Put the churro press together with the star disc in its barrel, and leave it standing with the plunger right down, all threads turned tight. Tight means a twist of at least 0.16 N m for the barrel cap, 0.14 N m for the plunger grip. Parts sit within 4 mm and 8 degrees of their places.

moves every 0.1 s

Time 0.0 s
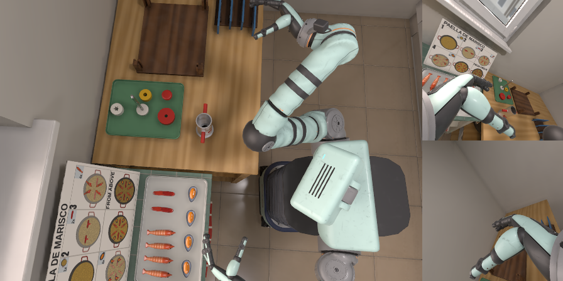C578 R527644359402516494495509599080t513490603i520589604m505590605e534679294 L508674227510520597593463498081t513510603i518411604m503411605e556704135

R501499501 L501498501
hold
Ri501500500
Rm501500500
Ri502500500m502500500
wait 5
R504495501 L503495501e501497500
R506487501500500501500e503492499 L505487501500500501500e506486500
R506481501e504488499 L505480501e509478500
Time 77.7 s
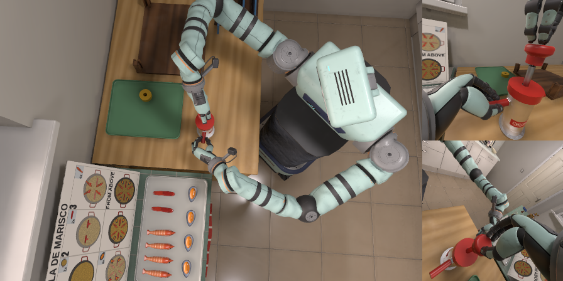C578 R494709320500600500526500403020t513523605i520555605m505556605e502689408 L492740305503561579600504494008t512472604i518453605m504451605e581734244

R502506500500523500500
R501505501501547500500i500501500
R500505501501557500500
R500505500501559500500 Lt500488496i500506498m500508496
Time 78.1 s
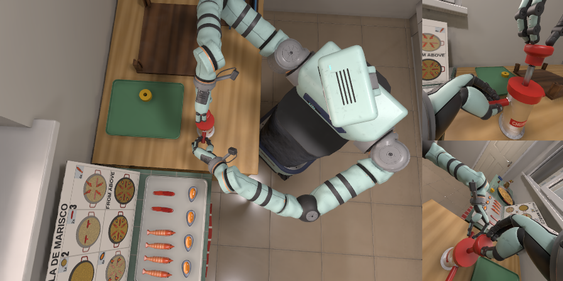C578 R494709320500600500459500409021t513523605i520556605m505557605e505687412 L493740305503561579600504494007t512472603i518453605m504450605e581734244

R500505500501560500500m500499501
R500505500500560500500
R501505500500560500500t499500499i500502501m500499501e486484457
R501504500501555500500e493474457
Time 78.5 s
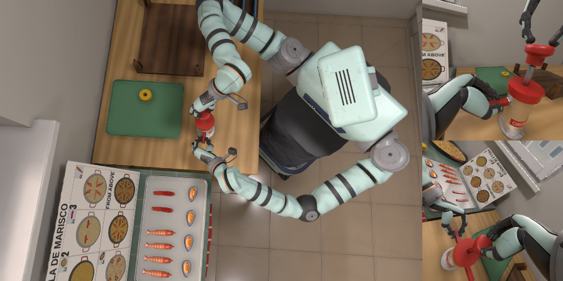C578 R494709320501600499403501474020t513523604i520555605m505556605e499683400 L493740305503561579600504494007t513472604i518453605m503451605e581734244

R501498500501534501500e498480470
R501493500501509501500
R501493500500478500500i500499500m500500501
R502496501500454500500t500500501
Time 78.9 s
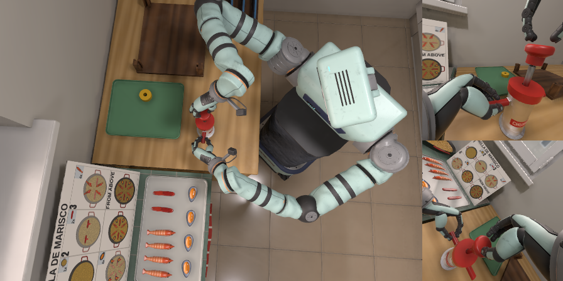C578 R494708320501600500405501469021t512523604i520557606m505556606e499680396 L493740305503561579600504494007t513472604i518453605m503451605e581734244

R501498502500444500500
R501497500500441500500m500500499
R500497499499440500500
R500497499498441500500
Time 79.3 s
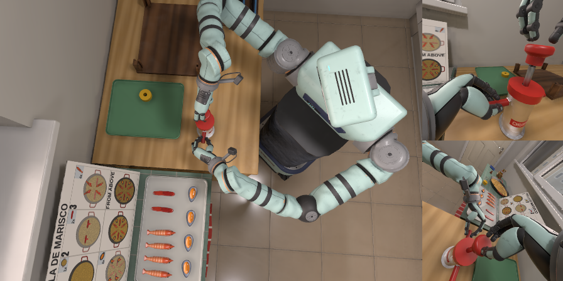C578 R494707320500600502465502406021t512523605i520556606m505556605e503687410 L493740305503562579600504494007t513472604i518453605m503451605e582734244

R500497500498442500500
R500499500499446500500
R501505499499466499500
R501509499499492499500
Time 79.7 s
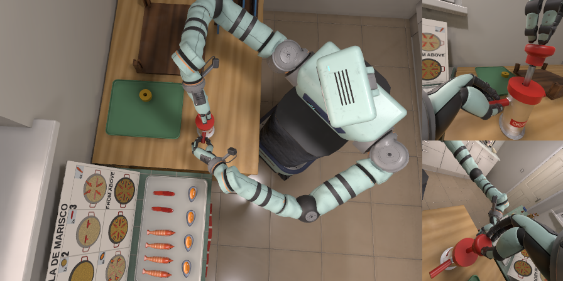C578 R494709320500600500526500403021t512523605i520556606m505556605e501690408 L492740305503561579600504494007t513472604i518453605m503451605e582734244

R501506500500523500500
R501504501501547500500
R501504501501557500500t501500499m500501501
R501504500501559500500m500501502
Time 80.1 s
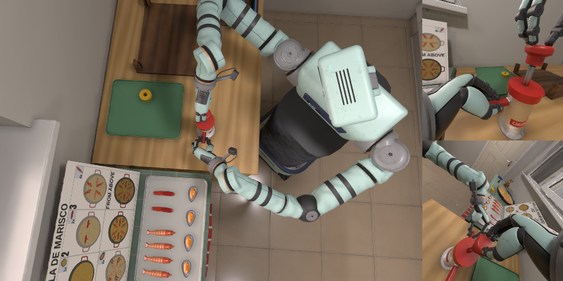C578 R494709320500600501459501409021t512523604i520557606m505556604e504688412 L493740305503561579600504494007t513472604i518453605m503451605e581734244

R500504500500560500500t502500500
R500504500500560500500t502500500
R501504500500560500500
R501503499501555501500
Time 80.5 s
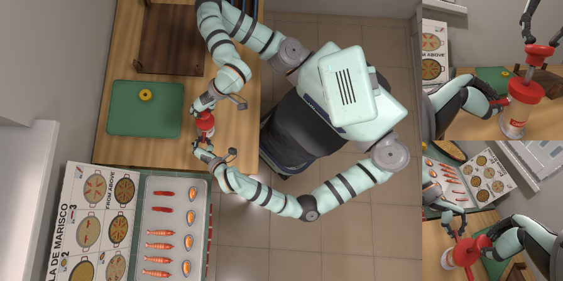C578 R494709320501600500406501465021t513522604i520556606m505555604e498685399 L493740305503561579600504494007t513472604i518453605m503451605e581734244

R501498499501534501500i500499499m500502503
R501493499500509501500t500501500m500503503
R501493500500478500500
R502496501500453499500t499500500i500501500m500500499
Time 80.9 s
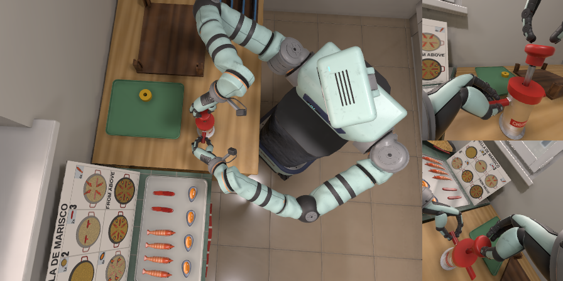C578 R494708320501600501405502469021t513523604i520555605m505557607e498682395 L493740305503561579600504493007t513472604i518453605m503451605e581734244

R501497502500444500500i500501501
R500497501499442501500
R500497499499441500500
R501497499499441500500e507503513
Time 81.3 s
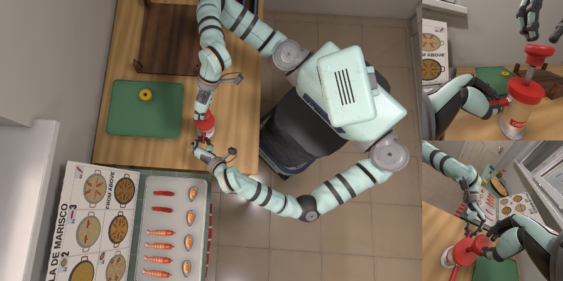C578 R494708320500600502465502407021t513522604i520556606m505557606e502689410 L493740305503562579600504494007t513472604i518453605m503451605e582734244

R500498499498441500500
R500498499498446499500
R500504499499466499500
R501509500
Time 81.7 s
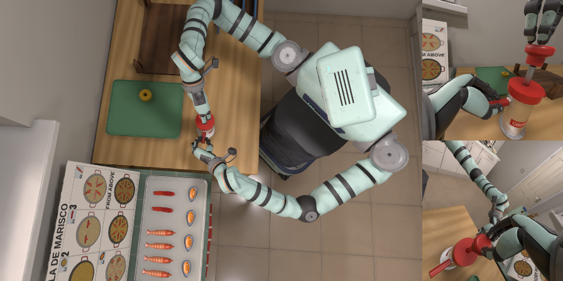C578 R494709320500600500527500404021t513522604i520556606m505556605e500691408 L492740305503561579600504493007t513472604i518453605m503451605e581734244

R502506501
hold
R500504500501500500500m500500501
R500504500
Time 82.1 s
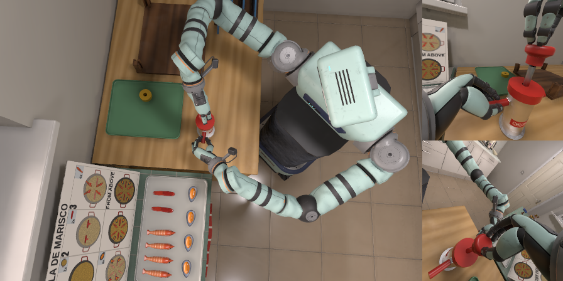C578 R494709320500600499527499404021t513522604i520556605m505556604e501691408 L493740305503561579600504494007t513472604i518453605m503451605e581734244

R501504501501504500500
R501504501501525500500
R502504501502548500500m500501502
R502504501501557500500 Lt501487496i499506497m501508496
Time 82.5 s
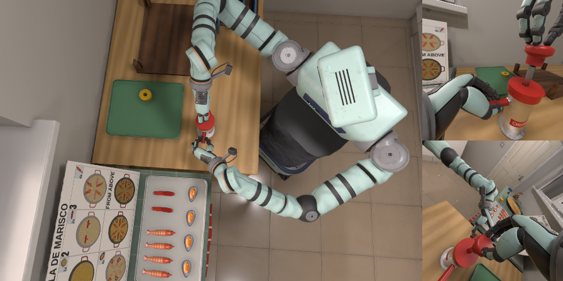C578 R495709320500600500480500402021t512522604i520556605m505556604e503689412 L493740305503561579600504494007t513472604i518453605m503451605e581734244

R501505501501559500500t501501500
R501505501501560499500
R501505500500560500500
R501505500500560500500
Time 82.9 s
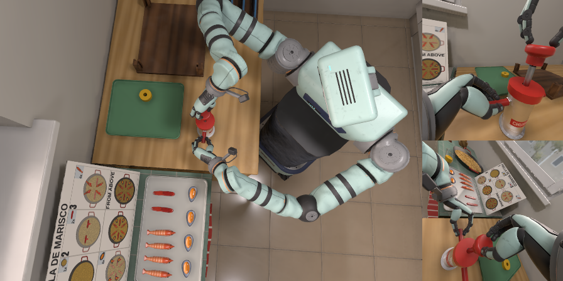C578 R494709320501600500411500455021t513523604i520556606m505557604e499687403 L493740305503561579600504493007t514472604i518453604m504451605e581734244

R501504499501555500500i500500499m501500503
R501498499501534501500
R501493500501508501500e502489492
R501494500500478500500e501509514
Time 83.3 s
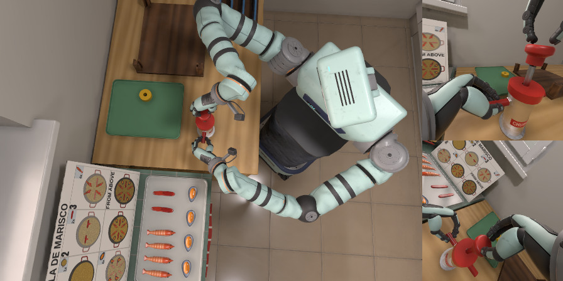C578 R494708320500600500401500486021t513523604i520556605m506557607e498680393 L493740305503561579600504493007t514472604i518453604m504451605e581734244

R502496501500454499500i500500501m499500500
R501498501500444500500m499499498
R501497500499441500500
R501497500499441500500
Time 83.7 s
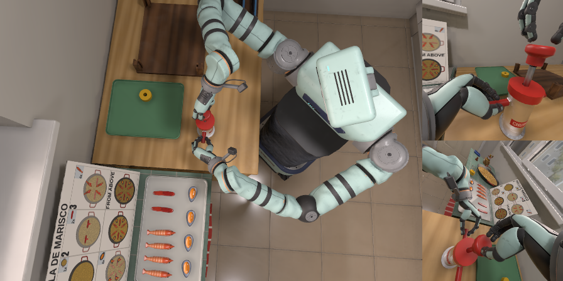C578 R495708320501600502436502423021t513523604i520556606m505556606e501688407 L493740305503562579600504493007t513472604i518453604m504451605e581734244

R500497500498441500500
R500497499498441500500 Lt499489497i499504499m500507497
R500499499499446499500 Lt499491497i499503499
R500505499499467499500
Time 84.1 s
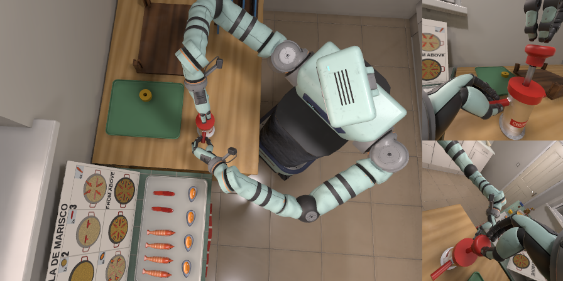C578 R494708320500600500523500403020t513523604i520556606m505556605e501691409 L492740305503561579600504493008t513472604i517453604m504451605e581734244

R501509499500492500500 Lt500489497i500505499
R502506500501523500500 Lt500487495i500505498
R501504501501547500500m500502501 Lt500486495i500506498m500508496
R501505501500557500500t501500500 Lt500487496
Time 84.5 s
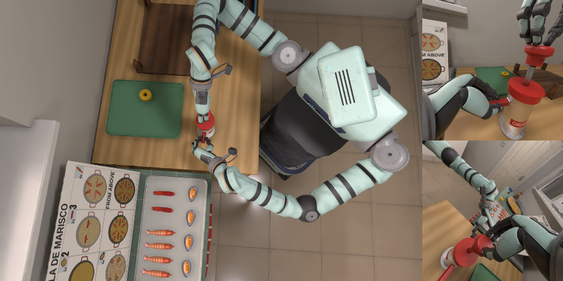C578 R494709320500600501480500402021t512522604i520556605m505556604e503690411 L493740305503561579600504494007t513471604i518453605m503450605e581734244

R501505500500559499500 Lt500488496
R501505500500560499500m500501502
R501505500501560500500
R501505500501560500500m501501503
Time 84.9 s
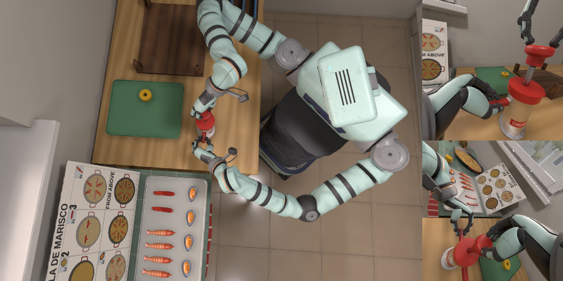C578 R494709320501600500411501455021t513522604i520557606m505556604e499688403 L493740305503561579600504493007t513472604i518453605m503451605e581734244

R501503499501555501500
R501498499501534501500m501502503
R501493499500508501500t500501500m500503503
R501494500500478500500
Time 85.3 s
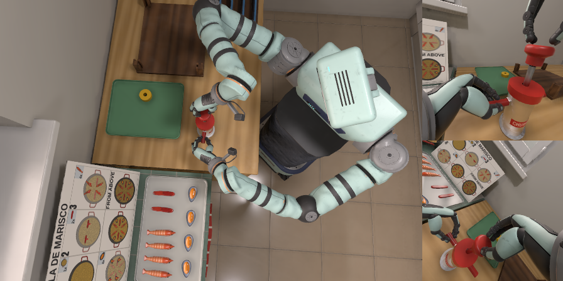C578 R494708320500600500400500492022t513522604i520556606m506557607e498681392 L493740305503561579600504493007t513472604i518453605m503451605e581734244

R502496501500454499500m499500500
R501497502500444500500m500499499
R501497501499441500500m500499498
R501497499499441500500e514504528
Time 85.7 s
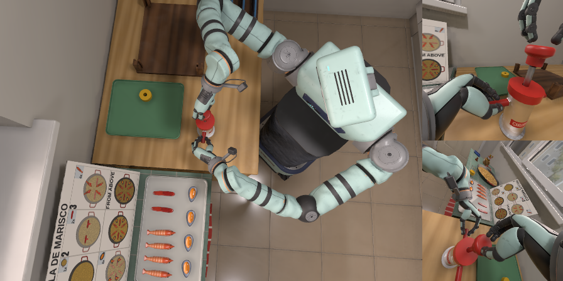C578 R495708321501600502445502417021t513523604i520556606m506556606e500690407 L493740305503562579600504493007t513472604i518453605m503451605e581734244

R500497499499441500500
R500497499498442500500
R500499499498446499500 Lt499490497i499504499
R500505499499466499500 Lt499488496i499505498m501509496
